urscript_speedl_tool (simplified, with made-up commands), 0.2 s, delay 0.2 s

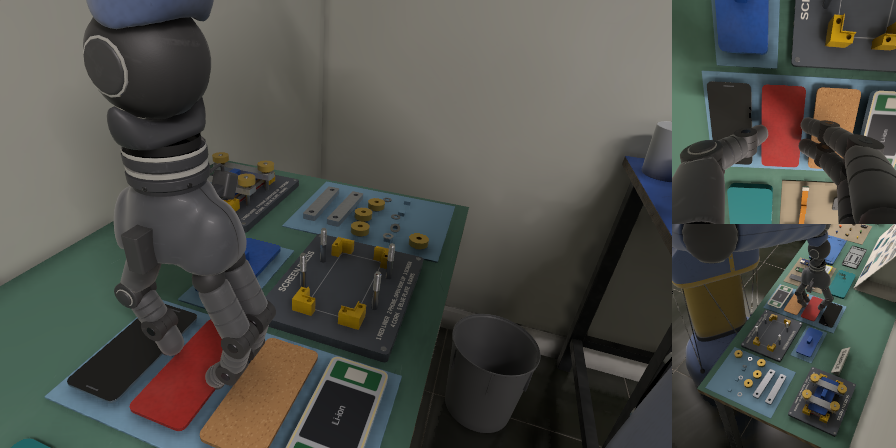R -121 316 304, 0 100 0, 93 0 -36, 41, tips 0 -33 177, 15 31 178, -15 31 178. Camera 1157, 2 50 87, 100 -4 0

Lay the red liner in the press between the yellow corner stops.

speedl(in_tool([0.001, 0.000, 0.016, 0.00, 0.00, 0.00]), a=5)
rq_move(186)
set_thumb([0.000, 0.000, 0.000])
set_index([0.000, 0.000, 0.000])
set_middle([0.000, 0.000, 0.000])
